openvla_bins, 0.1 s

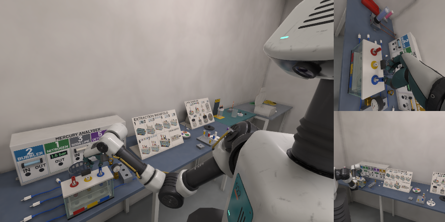R -332 248 713, -12 81 58, -99 -9 -8, 20, tips 15 29 124, 24 65 125, 6 64 125, -10 41 66, -21 40 59. Base. Camera 685, 7 -94 -33

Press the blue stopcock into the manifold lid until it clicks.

128 131 129 128 128 128 54 128 128 128 128 128 128 128 128 128 128 128 128 128 128 128 128 128 128
